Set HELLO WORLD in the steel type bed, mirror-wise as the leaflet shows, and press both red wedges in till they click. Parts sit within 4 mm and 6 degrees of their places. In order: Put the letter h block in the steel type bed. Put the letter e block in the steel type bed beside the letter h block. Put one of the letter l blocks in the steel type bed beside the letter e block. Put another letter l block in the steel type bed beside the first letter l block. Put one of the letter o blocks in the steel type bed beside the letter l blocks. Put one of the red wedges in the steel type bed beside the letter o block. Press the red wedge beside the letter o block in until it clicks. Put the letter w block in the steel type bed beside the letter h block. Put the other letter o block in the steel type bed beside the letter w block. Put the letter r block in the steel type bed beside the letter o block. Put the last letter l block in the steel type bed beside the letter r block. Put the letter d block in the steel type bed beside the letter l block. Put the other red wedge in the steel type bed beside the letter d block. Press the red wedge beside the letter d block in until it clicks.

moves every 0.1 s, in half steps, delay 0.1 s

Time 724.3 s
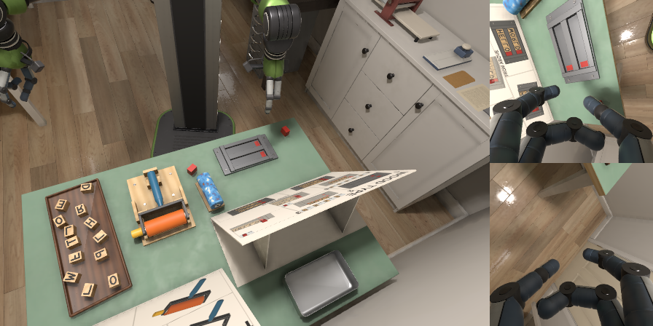C558 R362649380476587457485453413008t500476645i512523647m488478598e412592466 L537646387507588452501548588007t500524646i512477647m488522601e518590483

R434528528545436543500 Lm500499497
R448522523538446533500
R462516517529460524500
R479510512518476513500
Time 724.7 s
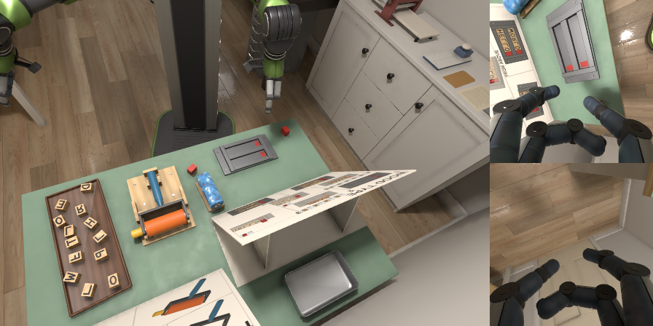C558 R351653385468589469526476406008t500476645i512523647m488478598e411592463 L537646387508588452501548588008t500524646i512477647m488522597e518590483

R491504506510488507500
hold
hold
R500500503499500502500
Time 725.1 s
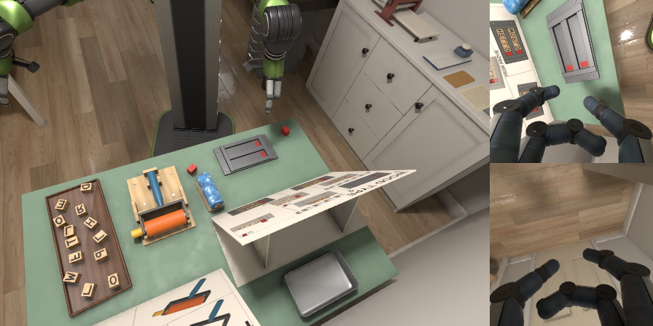C558 R349654386467590472535484408008t500476645i512523647m488478598e411592463 L537646387508588452501548588008t500524646i512477647m488521597e518590483

hold
hold
B501500501
B507502509
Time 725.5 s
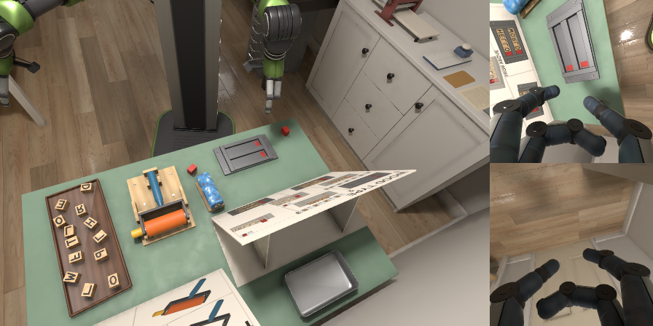C558 R349654386466590471535483408008t500476645i512523647m488478598e411592463 L537646387508588452501548588008t500524646i512477647m488521597e518590483

R500498500 B518507522
B531512537
B541515549
B548518558
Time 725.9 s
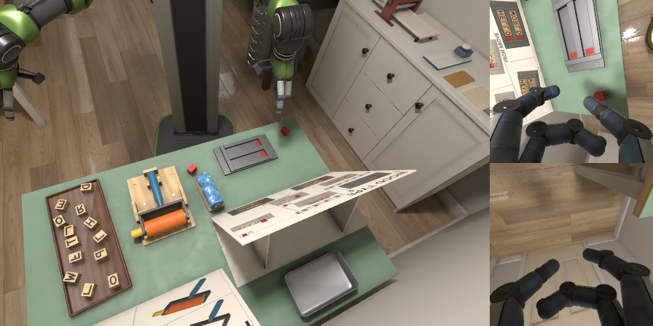C558 R359654369469589468542482411008t500476645i512523647m488478598e415592453 L547645386512587453494548587008t500524646i512477647m488521597e521590480

L506504492 B553521563
B554522565
B551520563
B546518557
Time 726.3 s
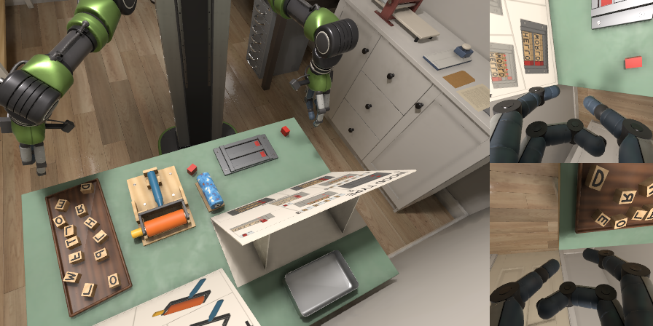C558 R388654333474590464555483418008t500476645i512523647m488478598e430592423 L571646379519588456480547586008t500524646i512477647m488521597e530590468

B538515547
B528511534
B516506520
hold
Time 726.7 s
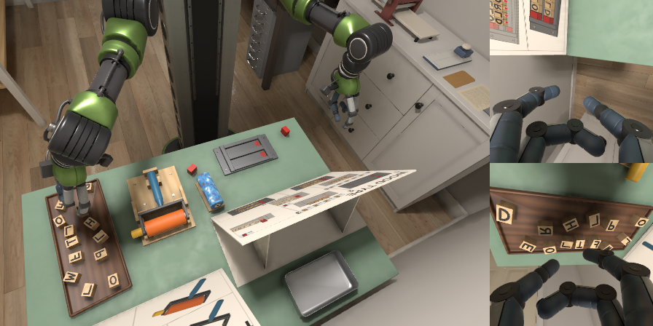C558 R420654306479590461567484428008t500476645i512523647m488478598e446592403 L594646379525588459468547582008t500524646i512477647m488521597e538590462

hold
hold
hold
hold
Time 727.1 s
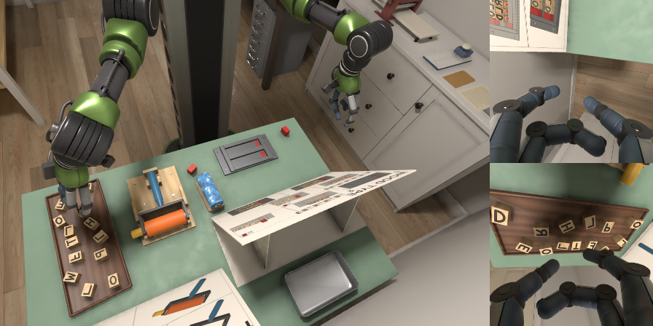C558 R419654306480590460567483428008t500476645i512523647m488478598e448592401 L593646380525587459467548581008t500524646i512477647m488521597e539590461

hold
hold
hold
hold
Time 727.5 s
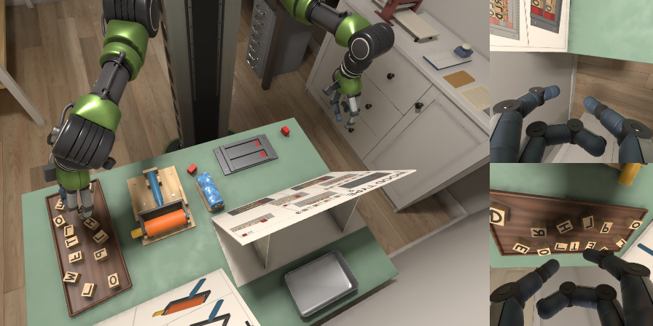C558 R420654305480590461567483428008t500476645i512523647m488478598e448592401 L594646379525588459467547582008t500524646i512477647m488521597e539590461

hold
hold
hold
hold
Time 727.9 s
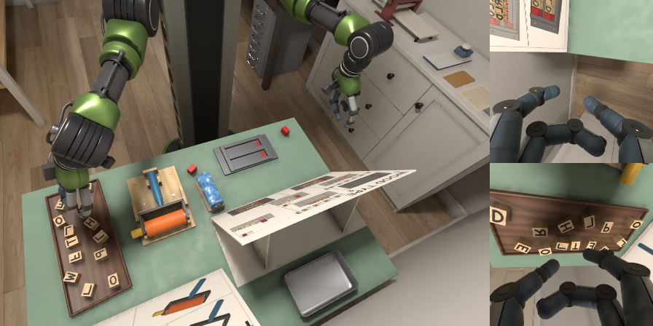C558 R420654306480590460567483428008t500476645i512523647m488478598e448592401 L594646379525588459467548582008t500524646i512477647m488521597e539590461

R503514500
R501530498
R502552497
R502564497
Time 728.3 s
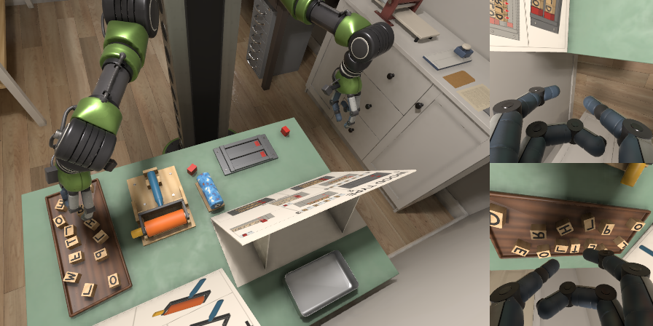C558 R420656305480590460567483428008t500476645i512523647m488478598e448592400 L594646379525588459467548582008t500524646i512477647m488521597e539590461

R502564497
R502552497
R503532500
R502516501
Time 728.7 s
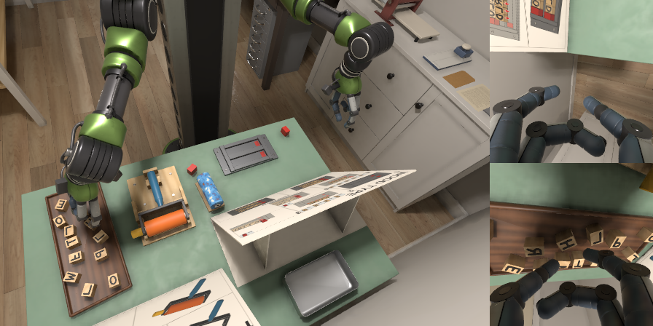C558 R421667304480590461567483428008t500476645i512523647m488478598e448592397 L594646379525588459467548582008t500524646i512477647m488521597e539590461

R500504503
hold
hold
R499502502
R498508499
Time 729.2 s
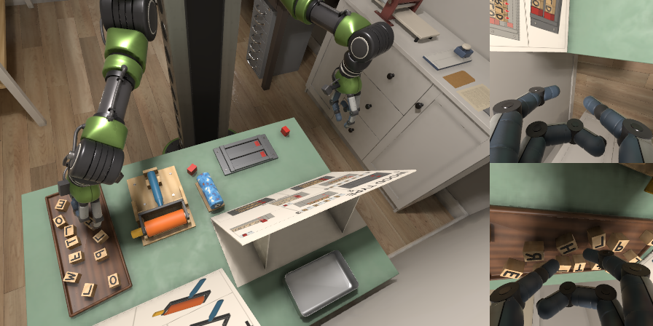C558 R421669304480590460567483428008t500476645i512523647m488478598e448592397 L594646379525588459467548582008t500524646i512477647m488521597e539590461

R497518498
R497526498
R497526500
R499520502500498500500
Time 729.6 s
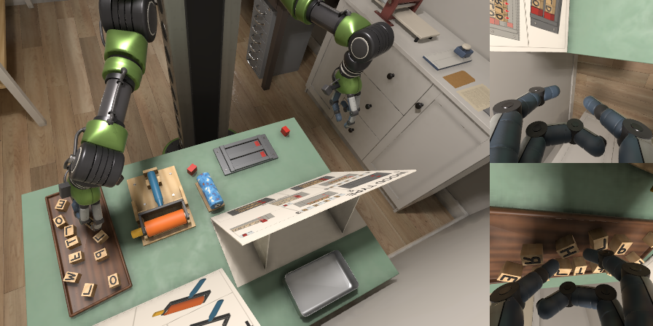C558 R421671304480590460567483428008t500476645i512523647m488478598e448592395 L594646379525588459467548582008t500524646i512477647m488521597e539590461

hold
R500504503
hold
hold
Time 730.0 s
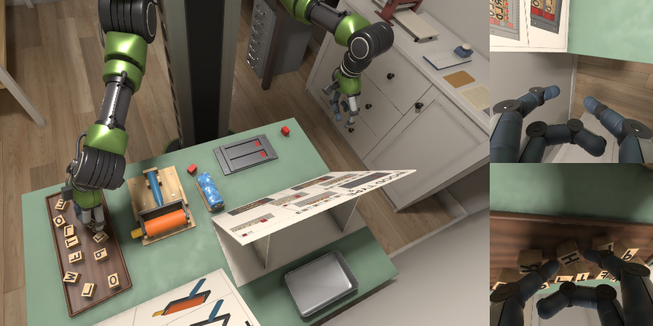C558 R420674304480590460568483428008t500476645i512523647m488478598e448592394 L594646379525588459467548582008t500524646i512477647m488521597e539590461

Rt500505500i500495500
hold
hold
hold
Rt500502501i500497500
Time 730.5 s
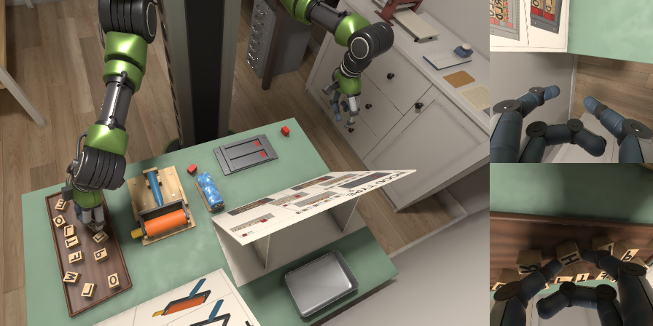C558 R420674304480590460568483429002t500480645i512520647m488478598e448592394 L594646379525588459467548582008t500524646i512477647m488521597e539590461

Rt500503500i500495499
Rt500504500i500494499
Rt500504499i500493498
Ri500492498
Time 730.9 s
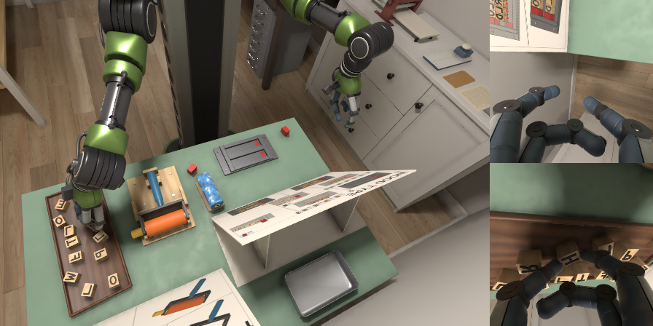C558 R420674304480590460568483429001t500481646i512519647m488478598e448592394 L594646379525588459467548582008t500524646i512477647m488521597e539590461

Rt500504498i500492497
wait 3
R499492502
R500482503
R506468505500496500500
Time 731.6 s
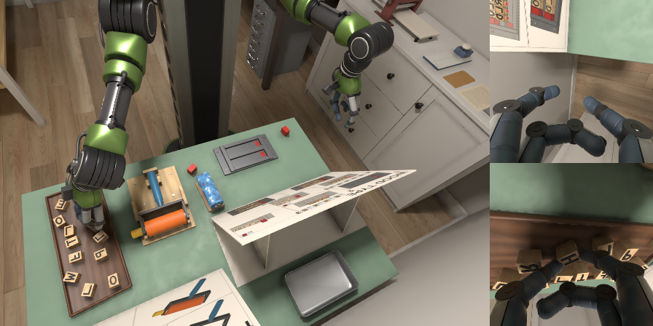C558 R420674304480590460568483429000t500481646i512518647m488478598e448592394 L594646379525588459467548582008t500524646i512477647m488521597e539590461

R517454510502488501500
R539442524502472504500
R563436536504456508500
R589436551504436511500
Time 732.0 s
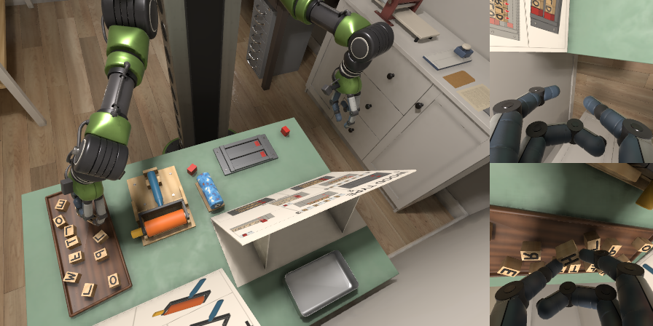C558 R424666306483590460575485435000t500481646i512518647m488478598e448592399 L594646379525588459467548582008t500524646i512477647m488521597e539590461

R609440561506422512500
R619450568508412513500
R622462571509410512500
R622476568511408506500
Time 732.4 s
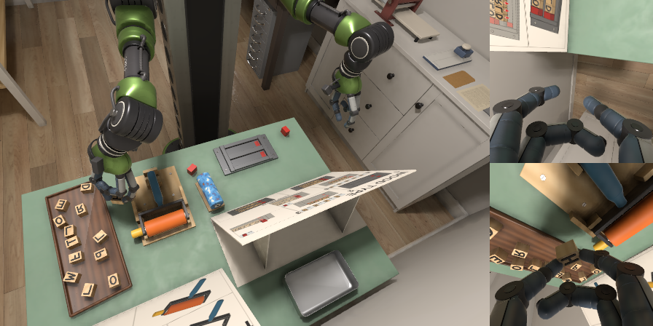C558 R442656315495591458596493473000t500481646i512518647m488478598e445591415 L594646379525588459467548582008t500524646i512477647m488521597e539590461

R622486568512408501500
R622494568511406498500
R620498569508406496500
R620500569505406494500
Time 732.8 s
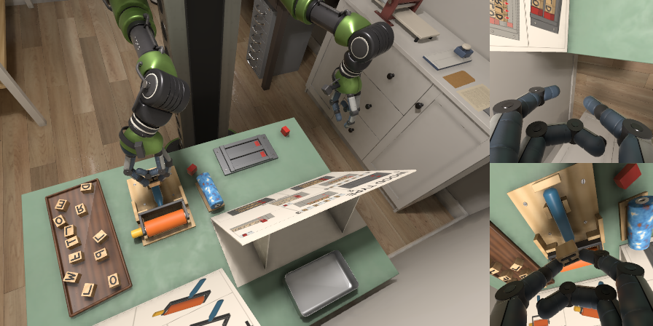C558 R463654327513593466597496525000t500481646i512518647m488478598e437588426 L594646379525588459467548582008t500524646i512477647m488521597e539590461

R620502569500406490500
R620502569497408488500
R619506568497408488500
R619514568498410489500
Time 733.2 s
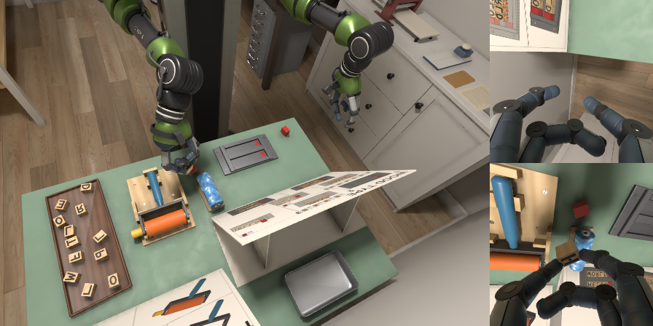C558 R484654338532593479571492570000t500481646i512518647m488478598e427585429 L594646379525588459467548582008t500524646i512477647m488521597e539590461

R618522565502410491500
R618532565506410495500
R614538562508412496500
R598544553508422496500
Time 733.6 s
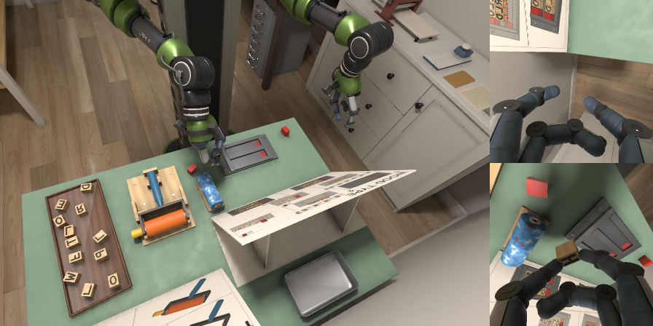C558 R503658350540591500526489596000t500481646i512518647m488478598e423586425 L594646379525588459467548582008t500524646i512477647m488521597e539590461

R578548543509436494500
R549548529506456495500
R525544516506472495500
R508534506
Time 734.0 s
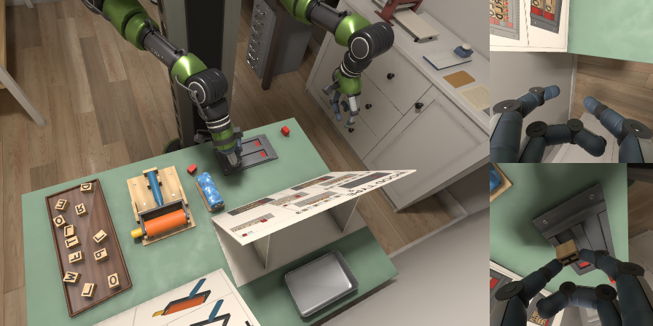C558 R515666357539590518491484598000t500481646i512518647m488478598e428588418 L594646379525588459467548582008t500524646i512477647m488521597e539590461

R499524502
hold
hold
hold
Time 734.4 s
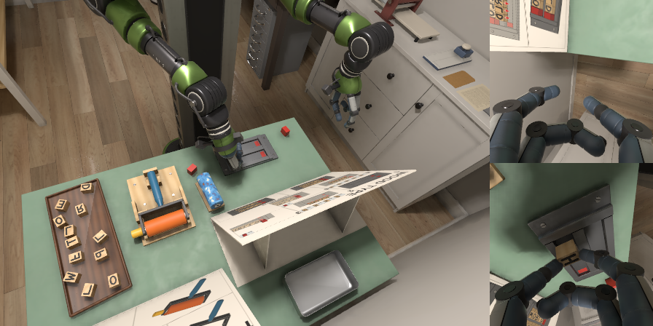C558 R516670357539590521487483598000t500481646i512518647m488478598e430589417 L594646379525588459467548582008t500524646i512477647m488521597e539590461

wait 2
R497502500499504502500
R497504500
R497508500499504502500
R497510500499504502500
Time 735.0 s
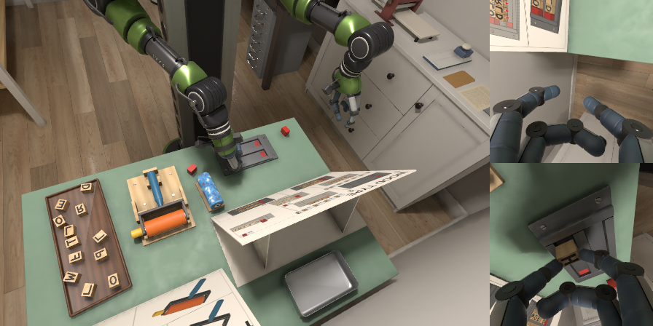C558 R515671357539590520489483598000t500481646i512518647m488478598e430589417 L594646379525588459467548582008t500524646i512477647m488521597e539590461

R497510500
R496510499
R496508499
hold
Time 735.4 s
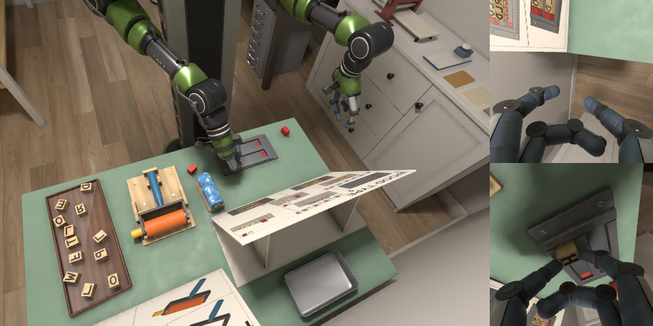C558 R515672357539590519491484598000t500481646i512518647m488478598e430589416 L594646379525588459467548582008t500524646i512477647m488521597e539590461

R499502502
R499500502
hold
hold
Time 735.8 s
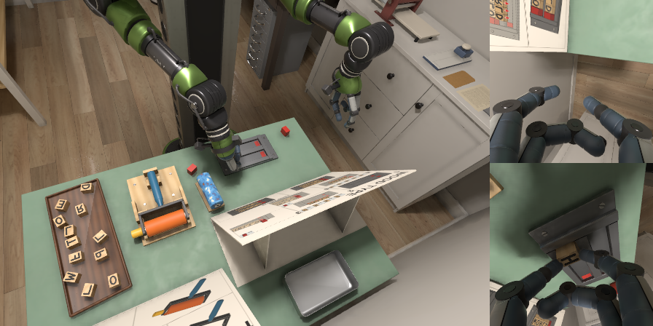C558 R515673357539590519491484598000t500481646i512518647m488478598e430589416 L594646379525588459467548582008t500524646i512477647m488521597e539590461

Rt500492500i500508500
Rt500488500
Rt500488499i500508499
Rt500497500i500504500
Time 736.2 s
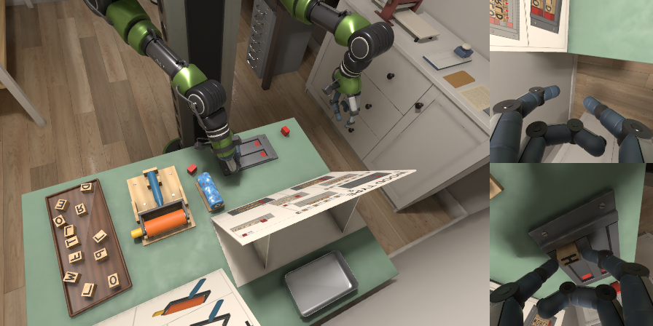C558 R515673357539590519491484598009t500475646i512522647m488478598e430589416 L594646379525588459467548582008t500524646i512477647m488521597e539590461

Rt500504500i500499500
Rt500506501
Rt500505500i500497500
hold
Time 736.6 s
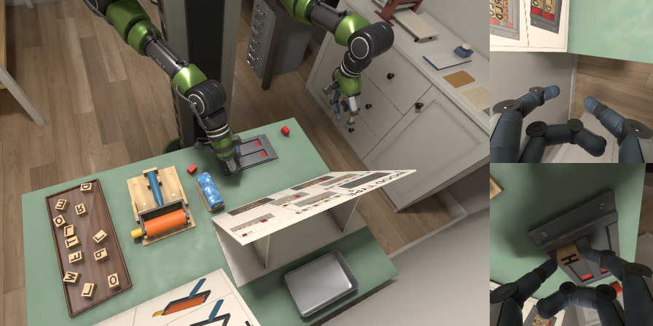C558 R515673357539590519491484598010t500474646i512524646m488478598e430589416 L594646379525588459467548582008t500524646i512477647m488521597e539590461

hold
hold
R499492502
R497484500
R492468494500500503500
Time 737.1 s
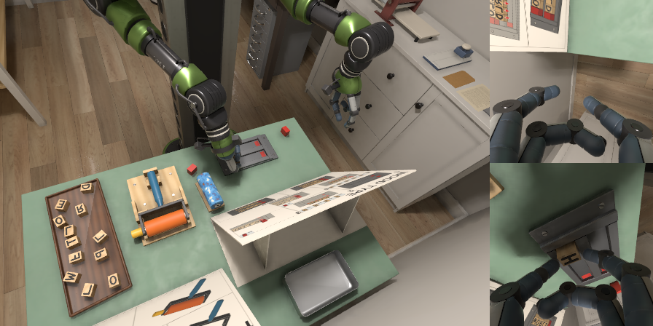C558 R515672357539590519491484598008t500476645i512523646m488478598e430589416 L594646379525588459467548582008t500524646i512477647m488521597e539590461

R484456485501502506500
R463444465500506513500
R442438447500508520500
R419440425500510527500
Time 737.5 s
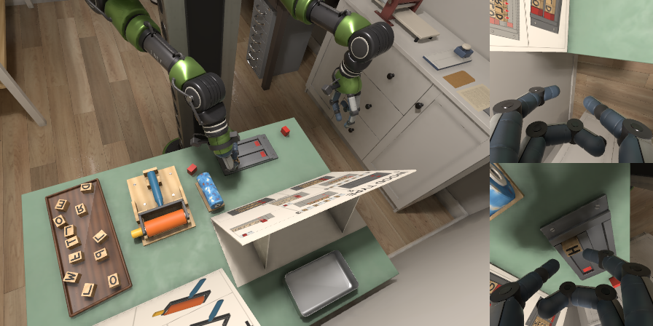C558 R511665353535592518493483598008t500476645i512523646m488478598e430589418 L594646379525588459467548582008t500524646i512477647m488521597e539590461

R398446412501512533500
R384458409499514534500
R370468413499516534500
R360480423499514534500
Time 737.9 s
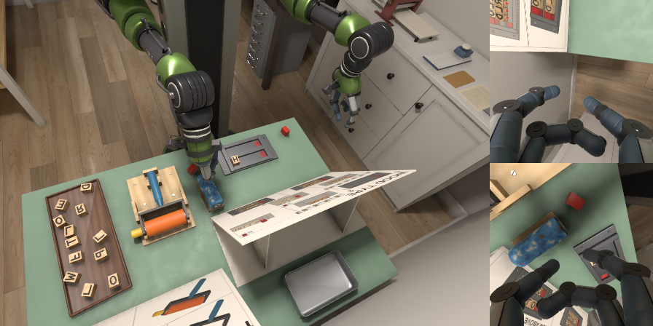C558 R497657341522596516502483598008t500476645i512523646m488478598e435589419 L594646379525588459467548582008t500524646i512477647m488521597e539590461

R352488430498514536500
R348496440497514535500
R345498444495514534500
R344500449494514535500
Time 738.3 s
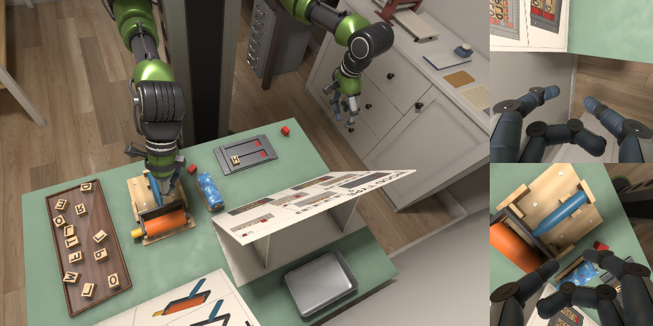C558 R470655327503599514514485598008t500476645i512523646m488478598e442590418 L594646379525588459467548582008t500524646i512477647m488521597e539590461

R341502452494514535500
R342506455494514535500
R340510461493516537500
R341520472491516538500
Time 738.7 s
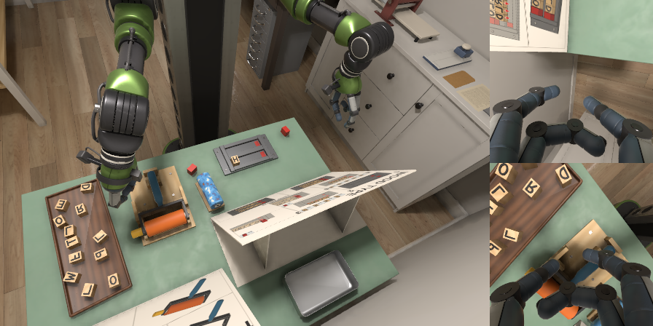C558 R443655319486598512525492597008t500476645i512523646m488478598e446591415 L594646379525588459467548582008t500524646i512477647m488521597e539590461

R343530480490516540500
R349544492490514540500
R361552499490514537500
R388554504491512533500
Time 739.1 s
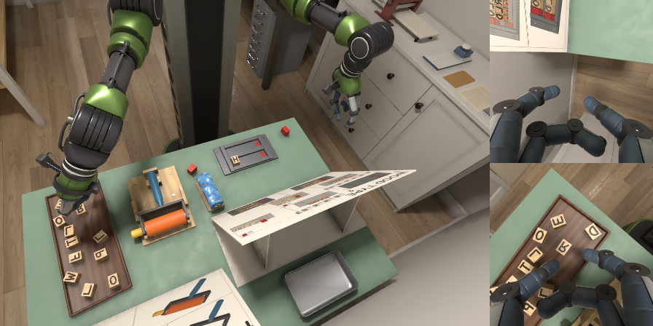C558 R420659315469595510533501594008t500476645i512523646m488478598e449591411 L594646379525588459467548582008t500524646i512477647m488521597e539590461

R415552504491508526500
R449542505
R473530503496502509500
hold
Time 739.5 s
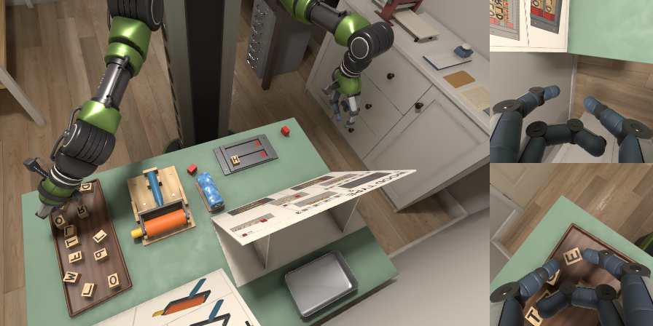C558 R403669315455589508538511592008t500476645i512523646m488478598e449592407 L594646379525588459467548582008t500524646i512477647m488521597e539590461

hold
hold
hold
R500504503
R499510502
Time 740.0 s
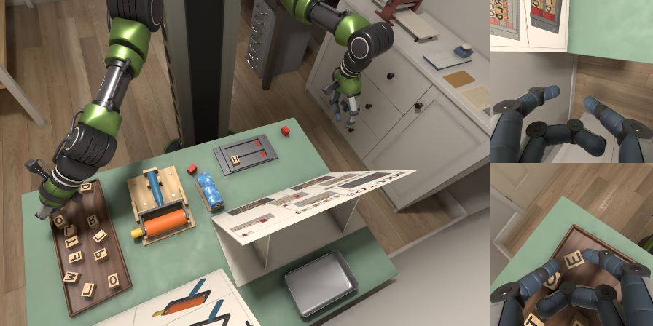C558 R402670315454588507538513592008t500476645i512523646m488478598e449592407 L594646379525588459467548582008t500524646i512477647m488521597e539590461

R499520502
R499526502
R499526502
R500520503
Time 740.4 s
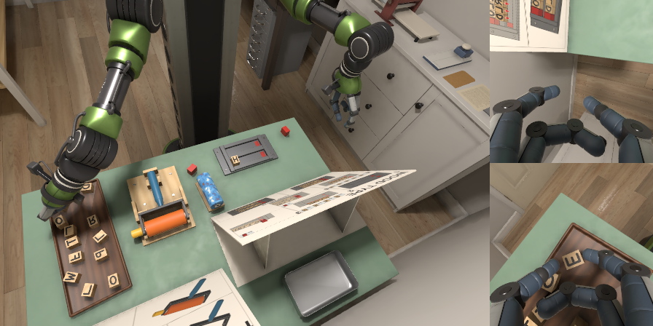C558 R402673315454588507538513592008t500476645i512523646m488478598e449592406 L594646379525588459467548582008t500524646i512477647m488521597e539590461

hold
hold
R500500500
hold
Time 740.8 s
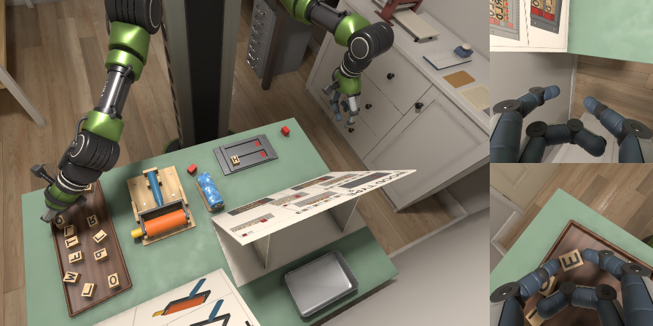C558 R402675315454588507538513592008t500476645i512523646m488478598e449592405 L594646379525588459467548582008t500524646i512477647m488521597e539590461

hold
hold
Rt500505500i500495500
hold
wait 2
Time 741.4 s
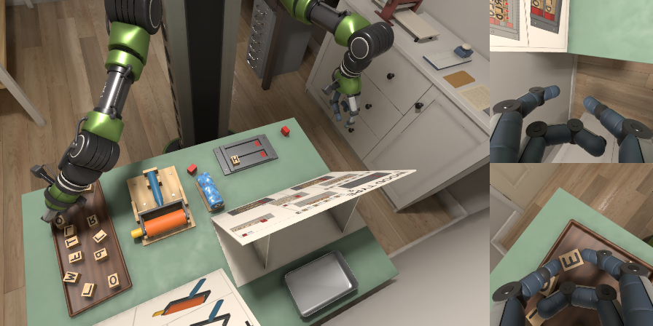C558 R402676315454588507538513592003t500479645i512520646m488478598e448592404 L594646379525588459467548582008t500524646i512477647m488521597e539590461

Rt500503500i500497500
Ri500496500
Rt500504500i500494500
Rt500504499i500493500
Rt500505499i500493499
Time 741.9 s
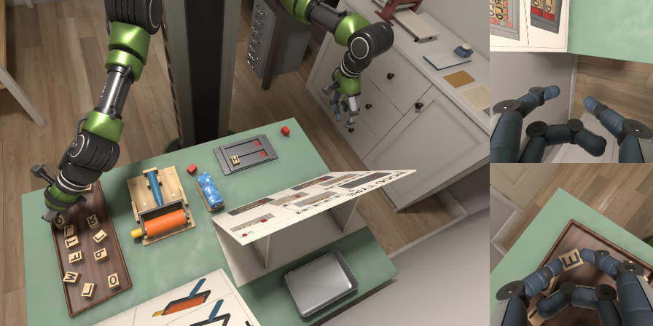C558 R402675315454588507538513592001t500481646i512519648m488478598e448592404 L594646379525588459467548582008t500524646i512477647m488521597e539590461

Rt500505498i500492497
hold
hold
R499492502
R500484503
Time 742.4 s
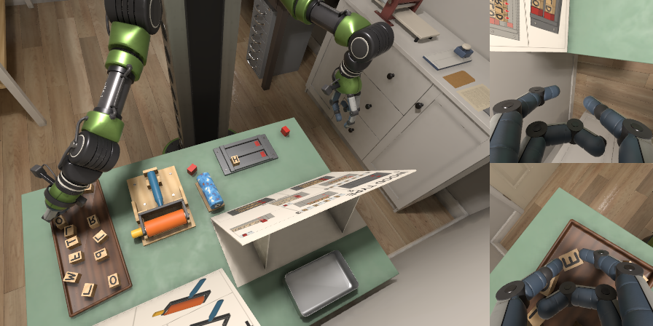C558 R402675315454588507538513592000t500481646i512518647m488478598e448592404 L594646379525588459467548582008t500524646i512477647m488521597e539590461

R506468502496504499500
R514456501491508498500
R532444497482522494500
R554438495470534490500
